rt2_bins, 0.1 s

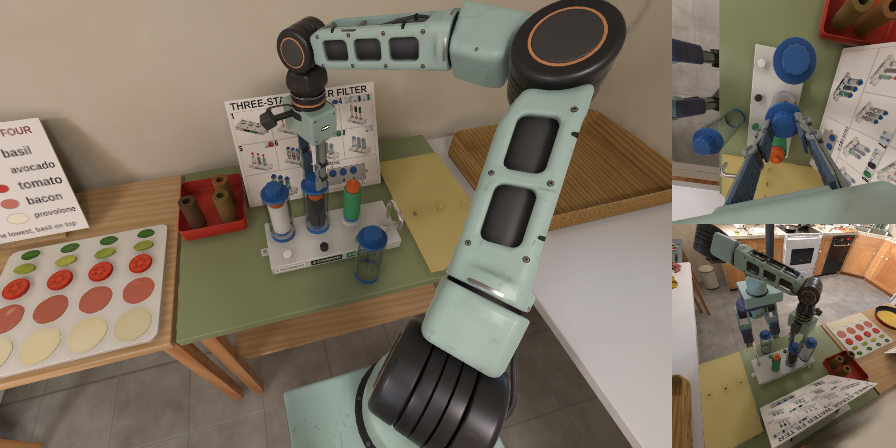R 520 22 221, 0 0 -100, 91 41 0, 36. Base. Head -15 52. Camera -7 114 715, 60 -16 -78, -26 -96 0

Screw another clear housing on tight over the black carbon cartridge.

0 128 128 128 128 128 86 208 128 128 128 128 128
